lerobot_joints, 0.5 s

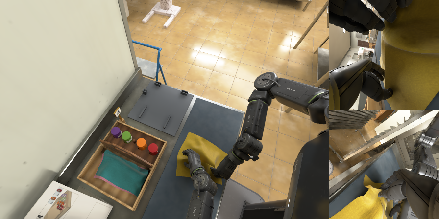R joints 50 43 -98 135 20 -51 2, 295 -4 59, 39 4 -92, -10 100 0, 0, tips 13 37 105, 18 46 107, 2 42 106, -11 38 103, -23 40 92. L joints 45 37 -90 112 0 -41 15, 438 3 21, 58 3 -81, -19 98 -10, 29, tips 13 -19 104, 18 -61 105, 4 -61 105, -10 -59 102, -24 -61 92. Torso joints 841. Base. Camera 391 239 857, 29 -44 -85, -86 -51 -3
{"right_j1.pos": 50.3, "right_j2.pos": 42.6, "right_j3.pos": -98.5, "right_j4.pos": 135.4, "right_j5.pos": 19.9, "right_j6.pos": -50.8, "right_j7.pos": 1.9, "right_grip.pos": 0, "right_thumb_x.pos": 12.5, "right_thumb_y.pos": 36.5, "right_thumb_z.pos": 105.1, "right_index_x.pos": 17.6, "right_index_y.pos": 45.8, "right_index_z.pos": 106.5, "right_middle_x.pos": 2.4, "right_middle_y.pos": 41.9, "right_middle_z.pos": 105.9, "right_ring_x.pos": -10.8, "right_ring_y.pos": 38.3, "right_ring_z.pos": 102.5, "right_little_x.pos": -23.3, "right_little_y.pos": 40.1, "right_little_z.pos": 92.1, "left_j1.pos": 44.7, "left_j2.pos": 36.7, "left_j3.pos": -90.1, "left_j4.pos": 112.5, "left_j5.pos": -0.1, "left_j6.pos": -41.5, "left_j7.pos": 15.3, "left_grip.pos": 36, "left_thumb_x.pos": 12.8, "left_thumb_y.pos": -19.2, "left_thumb_z.pos": 104.0, "left_index_x.pos": 17.8, "left_index_y.pos": -60.6, "left_index_z.pos": 104.9, "left_middle_x.pos": 3.7, "left_middle_y.pos": -60.8, "left_middle_z.pos": 105.0, "left_ring_x.pos": -10.5, "left_ring_y.pos": -58.7, "left_ring_z.pos": 102.3, "left_little_x.pos": -23.6, "left_little_y.pos": -60.7, "left_little_z.pos": 92.0, "t1.pos": 841.4, "forward.pos": 0.0, "left.pos": 0.0, "turn_left.pos": 0.0}

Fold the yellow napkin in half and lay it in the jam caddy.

{"right_j1.pos": 50.3, "right_j2.pos": 42.6, "right_j3.pos": -98.5, "right_j4.pos": 135.4, "right_j5.pos": 19.9, "right_j6.pos": -50.8, "right_j7.pos": 1.9, "right_grip.pos": 0, "right_thumb_x.pos": 14.8, "right_thumb_y.pos": 57.3, "right_thumb_z.pos": 96.3, "right_index_x.pos": 16.3, "right_index_y.pos": 30.6, "right_index_z.pos": 100.0, "right_middle_x.pos": 3.7, "right_middle_y.pos": 35.3, "right_middle_z.pos": 102.6, "right_ring_x.pos": -10.8, "right_ring_y.pos": 38.3, "right_ring_z.pos": 102.5, "right_little_x.pos": -23.3, "right_little_y.pos": 40.1, "right_little_z.pos": 92.1, "left_j1.pos": 44.7, "left_j2.pos": 36.7, "left_j3.pos": -90.1, "left_j4.pos": 112.5, "left_j5.pos": -0.1, "left_j6.pos": -41.5, "left_j7.pos": 15.3, "left_grip.pos": 28, "left_thumb_x.pos": 12.7, "left_thumb_y.pos": -23.0, "left_thumb_z.pos": 104.8, "left_index_x.pos": 17.8, "left_index_y.pos": -55.1, "left_index_z.pos": 105.6, "left_middle_x.pos": 3.2, "left_middle_y.pos": -55.8, "left_middle_z.pos": 105.0, "left_ring_x.pos": -10.4, "left_ring_y.pos": -55.9, "left_ring_z.pos": 102.3, "left_little_x.pos": -23.0, "left_little_y.pos": -57.8, "left_little_z.pos": 92.0, "t1.pos": 841.4, "forward.pos": 0.1, "left.pos": -0.1, "turn_left.pos": 0.0}
